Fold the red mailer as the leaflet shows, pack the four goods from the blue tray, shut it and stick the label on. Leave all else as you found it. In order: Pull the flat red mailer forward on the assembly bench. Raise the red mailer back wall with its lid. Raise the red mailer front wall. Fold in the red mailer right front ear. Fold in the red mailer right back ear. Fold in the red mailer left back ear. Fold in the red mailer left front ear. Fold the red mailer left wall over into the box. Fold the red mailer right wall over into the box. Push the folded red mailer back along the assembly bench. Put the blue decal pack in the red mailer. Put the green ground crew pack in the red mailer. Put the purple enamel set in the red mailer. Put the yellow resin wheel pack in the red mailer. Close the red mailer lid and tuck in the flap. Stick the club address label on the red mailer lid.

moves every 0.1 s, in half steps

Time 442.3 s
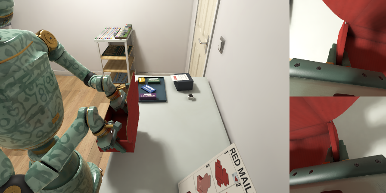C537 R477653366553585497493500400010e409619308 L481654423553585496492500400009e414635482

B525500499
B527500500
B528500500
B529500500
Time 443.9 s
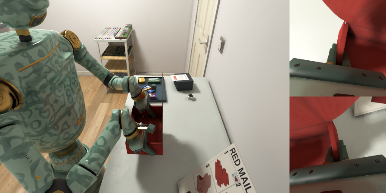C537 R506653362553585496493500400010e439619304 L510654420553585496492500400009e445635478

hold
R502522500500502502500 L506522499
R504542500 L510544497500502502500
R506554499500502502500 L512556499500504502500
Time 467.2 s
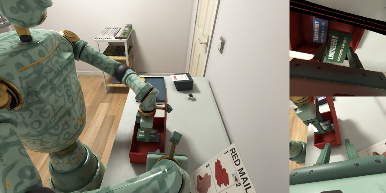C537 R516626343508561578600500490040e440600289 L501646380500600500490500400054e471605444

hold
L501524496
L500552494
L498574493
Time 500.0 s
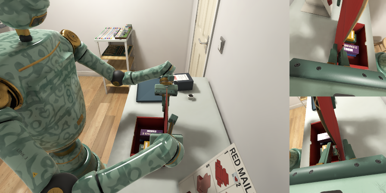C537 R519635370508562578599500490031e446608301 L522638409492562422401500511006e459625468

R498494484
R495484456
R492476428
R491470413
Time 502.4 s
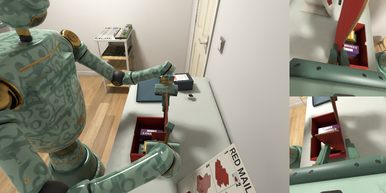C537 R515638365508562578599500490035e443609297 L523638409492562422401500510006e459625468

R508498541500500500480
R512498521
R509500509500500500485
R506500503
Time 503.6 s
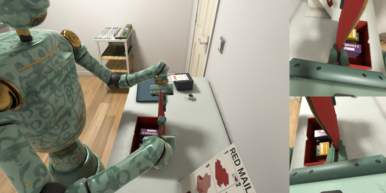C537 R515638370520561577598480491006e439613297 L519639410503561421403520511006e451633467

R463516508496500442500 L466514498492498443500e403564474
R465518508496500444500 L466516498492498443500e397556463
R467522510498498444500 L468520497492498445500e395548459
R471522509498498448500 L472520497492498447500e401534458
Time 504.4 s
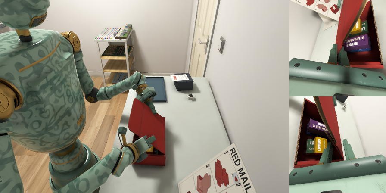C537 R504644371553542573567426494030e414627293 L509644411538542418433574508005e420647458

hold
hold
hold
R499498494
R496494466
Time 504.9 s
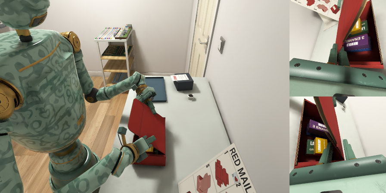C537 R504644371553541574567426493030e413627293 L509644410538542417433574507005e420647458

R493486432
R490478405498502502500
R489472403495504509506
R489468435488510519500
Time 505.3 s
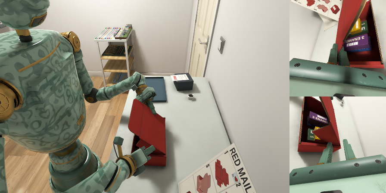C537 R503640354554544572568427493035e408618282 L509644410538542417434574507005e420647457

R491464473481516530507 L498500500498500498500
R494464497478520535500 L496504500497500490500
R494462501478522535505 L492510501496500482500
R492462501480522534500 L492512501496500480500
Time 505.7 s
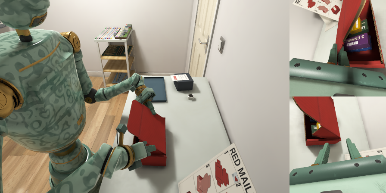C537 R501633351550565558582444493047e415608278 L508645410540539417439579507005e417648456

R490460501480522536505 L492510501496500482500
R492460501478522537500 L494506501497500488500
R490462505478522535504
R490466521477520531500
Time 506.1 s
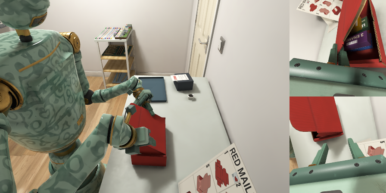C537 R499625352538583540592464486056e429599280 L507647410544534417446584506005e413648455

R488472541477516525500
R491484565475510515500
R492498579478506504500
R495504587482502500500
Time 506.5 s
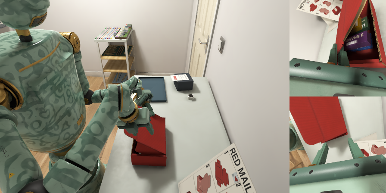C537 R497621364531593522595473483056e446592291 L507647410544534417446584506005e413648455

R496506589484500498503
R494506589484500498500
R493506587484502498500e556480592
R493504587484502498500e549480595
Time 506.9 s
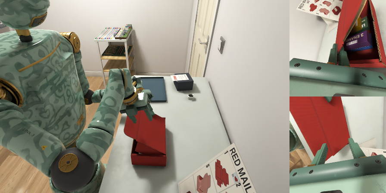C537 R496623382532594510594470486059e459588308 L507647410544534417446584506005e413648455

R494504589484500498500
R494504589483500496500
R495506583483500496500
R492508559490500497500
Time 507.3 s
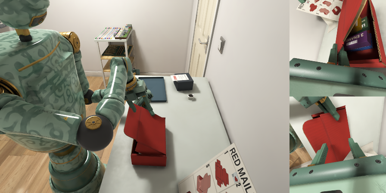C537 R495624401534594498594466490059e467582330 L507647410544534417446584506005e413648455

R489512531496500498500
R483530512
R478548504
R480560502e492548499
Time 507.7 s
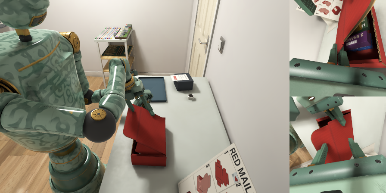C537 R492630405534594496593466490059e467584335 L507647410544534417447584507005e413648455

R486564502e488554499
R500558498e488548499
R514544497500498500503e490536499
R528536495498498500503e492530501
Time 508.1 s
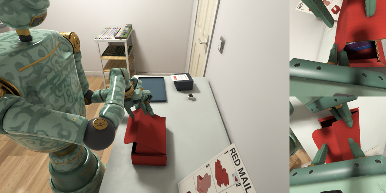C537 R491640405534594497593466490061e465593335 L507648410544535417447585508006e412648455

R538532494
R530522495
hold
hold
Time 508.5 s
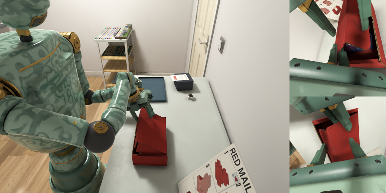C537 R496644405533594496594466491062e465596335 L508647410544534417446584506005e413648454

R504502498500502498500
hold
hold
R506514495500496498500 L494504501498502496500
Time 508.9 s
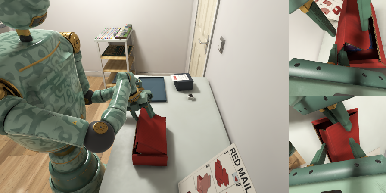C537 R497644405533594496594466490062e465596335 L508647410544534417446584506005e413648454

R508528495500494498500 L492506501497502488500e482502504
R503528494 L490510501496502484500e477502511
R500520496500498498500 L490510501496502482500e477502515
R496516496 L490514501496502482500e477502513
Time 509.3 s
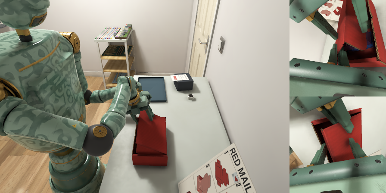C537 R497649405534594498594466493062e463599335 L507648410547528416456589505005e409648455

R492514497500500500507 L490514501498502482500e479502512
R482508498 L492510503499500488500e485502508
R474504501500500500506
R472502501 L496502502
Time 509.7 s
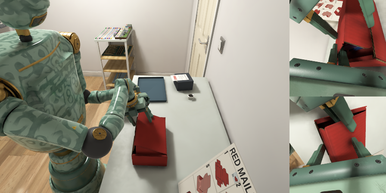C537 R494651404534594498594466493076e463601334 L506650410549524416463593504005e407649457

R474500503 L498500500500502498511
R480502502 L502496502
L504494502498498500500
L502494500
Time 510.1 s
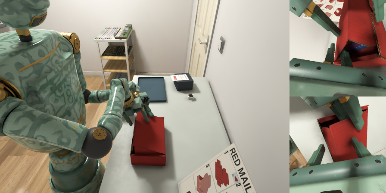C537 R490651405535594498593465493076e463601334 L506650410549524416463593505017e407649457

L500496502
L502496522
L503494546
L505494562
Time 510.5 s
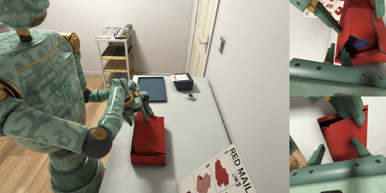C537 R490651405535594498593465493076e463601334 L506649414549524416463593504017e407649460

L505494566e507498542
L505492566500498502500e504498540
L503492562499494510500e500498538
L497484551499482526500
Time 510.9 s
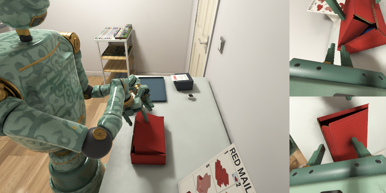C537 R490651405535594498594465494076e462601334 L507648428550525417460592503016e408648469

L492476541499470542500
R496512498 L488470536500462554500e493496527
R494524499 L488468536498460559500e507496529
R492532499 L488468536498460559500e524492534
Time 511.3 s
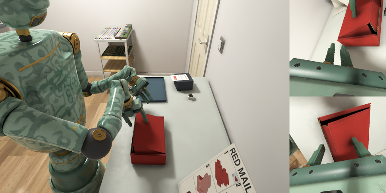C537 R489653405534594498594466494076e462602334 L505642436557543430432573489016e407648475

R494534499 L488470534498462557500e535488542
R496534498 L489474529499468546500e539486542
R498526498 L490482521498476534500
R500488500 L495490511498486518500
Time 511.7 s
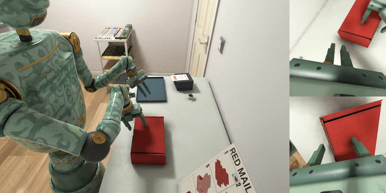C537 R489660405534594498594466494075e460606334 L502637442554561443417547471016e414645483

R500452500
R500434500 L498498498500500502500
R500442500
R500464500
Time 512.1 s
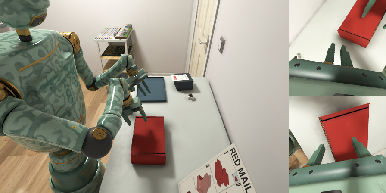C537 R489649405534594498594466493076e463599333 L502637442554563444416544469016e415645484

L500500500
hold
hold
E503500
E519500
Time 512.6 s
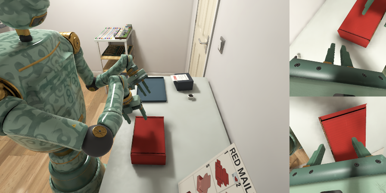C537 R489648405534594498594466493076e463598334 L502637443554563444416544469016e415645484

E546500
E572500
E581500
E567500
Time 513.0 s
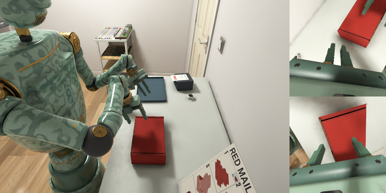C537 R489648405534594498594466493076e463598334 L502637443554563444416544469016e415645484

hold
hold
hold
hold
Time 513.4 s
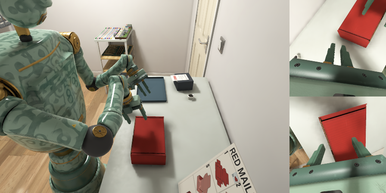C537 R489648405534594498594466493076e463598334 L502637443554563444416544469016e415645484

hold
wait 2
R527496478500496500491 L511504528507494496500
R554494455500492500479 L521508558517488492503
R575492438500490500500 L530512581524482490500e493498509
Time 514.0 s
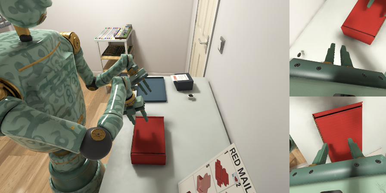C537 R494647401534594499594466496055e463598330 L504638448557564449418548468018e414644486

R581490431500490500489 L535512591528480487504e493500502
R586490428500488500500 L536514597529478485500e493502502
R587490426500488500488 L535514599529478485500e493500504
R587490426501488498500 L535514599528476487500e495500503
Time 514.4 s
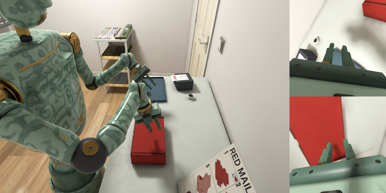C537 R512645386533594501594467504032e461597320 L512640468570566472428562468022e413644487

R586488428501488498488 L535510599528476487503e498498501
R586490428500488500500 L535510601531478486500e497500503
R586490428500488500481 L535510599531478486500
R587490431501488498500 L535510599529478485500
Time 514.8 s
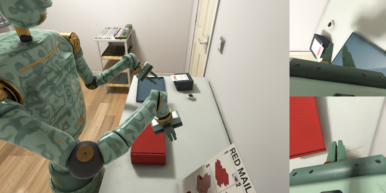C537 R530644371533594505594467512000e461595317 L519643488578562496439574472025e413644488

R586488430499488498500 L535508601529476485504
R575488440499490498500 L533508600531476486500
R558492454501492498500 L530508593528478487500e508498500
R534494474 L526506580524482488500e511498497
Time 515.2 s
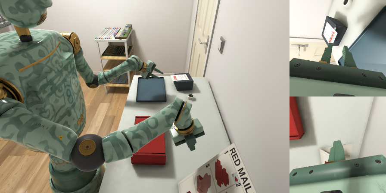C537 R546642358533594507592466519000e463592320 L526645508582553521451585479029e414643490

L519504559519486491500
L510502532
R498500501498500499500
L499498502
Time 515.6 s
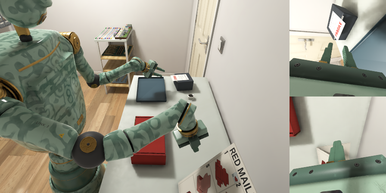C537 R547642357534594507592466519000e463591321 L529646516583548530455588484029e415642490

hold
hold
hold
R499498502
R499496502
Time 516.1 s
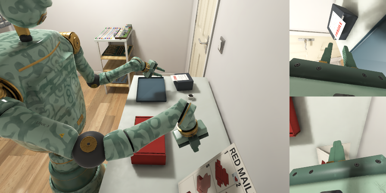C537 R547642357534594507592466519000e463591321 L529645516583547530456588484029e415642490

hold
hold
hold
B499502498
B495506493
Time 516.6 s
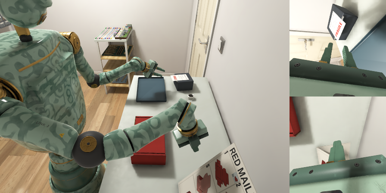C537 R547641357533594507592466519000e463591321 L529645516583547530455588484029e415642491

B489513485
L496498501501500498500 B483521477
B478527470
B474532465
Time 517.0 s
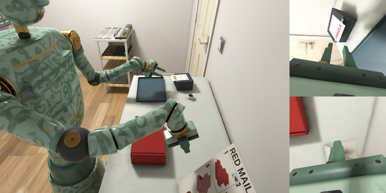C537 R537641356534594504593466512000e453591325 L530645515585547524455588487029e415643497

L500500502 B472535462
B472536461
B472536461
B474533463
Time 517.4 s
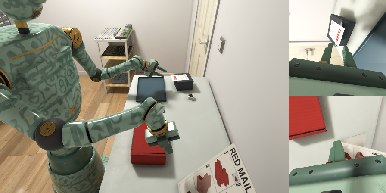C537 R520641355534594500594466502000e434591334 L533645515587547515454588492029e415643509

B476530467
B480525473
B485519480
B491511488
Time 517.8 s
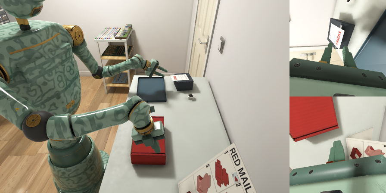C537 R510641356534594498594466495000e421591342 L534645514588547508454588496029e417643518

hold
hold
hold
hold
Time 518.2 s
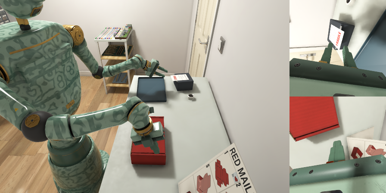C537 R510641355534594498594466495000e420591343 L534645514588547508453588496029e417643519

hold
hold
hold
L510516502500500492500
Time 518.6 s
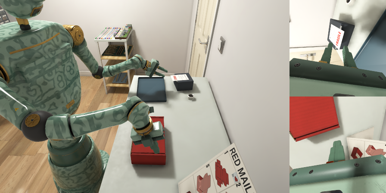C537 R510641356534594498594466495000e420591343 L534645514588546508454589496029e417643519

L520532506502500482500
L526542508502500476500
L526540506502500476500
L528528502502500482500
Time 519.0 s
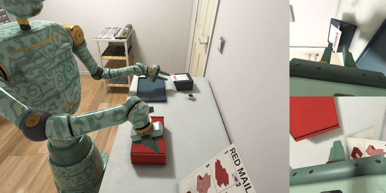C537 R510641356534594498594466495000e420591343 L540654515594532508468595497029e415643517

L532512502502500490497
L534504502500500494500
L532500504500500494500
L520500502
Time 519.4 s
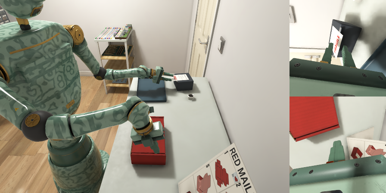C537 R510641356534594498594466495000e420591343 L547655516596527509473596497026e420643515

hold
hold
L498498500500500500474
hold
hold
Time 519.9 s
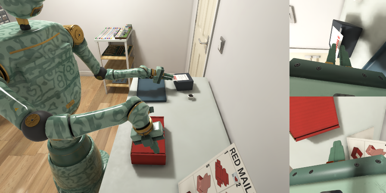C537 R510641356534594498594466495000e420591343 L547655516596527509473596497001e421642515

hold
hold
hold
Le500496510
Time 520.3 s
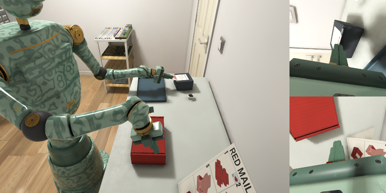C537 R510641356534594498594466495000e420591343 L547654516596526509474597497000e421642515

Le504490532
Le506482552
Le508476560
Le512470560
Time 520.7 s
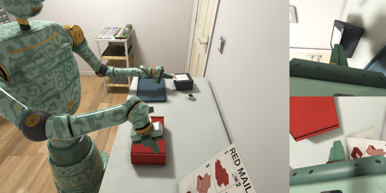C537 R510641356534594498594466495000e420591343 L547654516596526509474597497000e422640523

Le516464560
Le520460560
Le522456558
Le526452556
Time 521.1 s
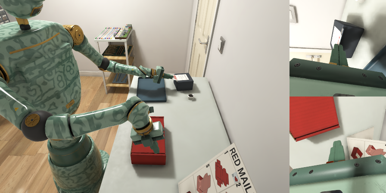C537 R510641356534594498594466495000e420591343 L547654516596526509474597497000e425633534

L498506498e530448552
Le534446548
Le536442542
Le536442536
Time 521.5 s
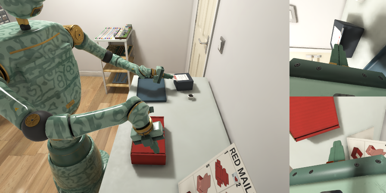C537 R510641356534594498594466495000e420591343 L547654516596526509474597497000e431622543

R496500496 L498500498e528452528
R488502490 L496488498e514466522
R486500488 L490474498
L484464496
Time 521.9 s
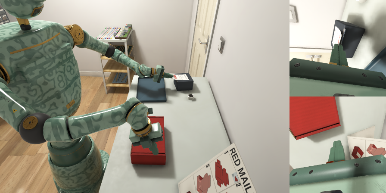C537 R508642354534594498594466495000e418592341 L546652516596527509473596497000e435615548

L482454498
L484446500
L482438488
L476436470
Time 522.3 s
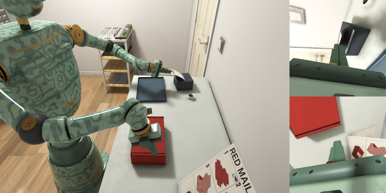C537 R508642354534594498594466495000e418592340 L543641515596528509472596497000e434609553

L468450442500502500500
L462474416
L459492398500504500500e508546460
L459498392500504500500e510554450
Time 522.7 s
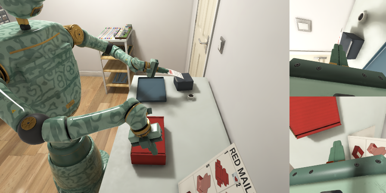C537 R508642354534594498594466495000e418592341 L535635499596528507472596498000e434613549

L459498392500504500500e510558442
L457500392500504500500
L459500392500504500500
L459500392500504502500
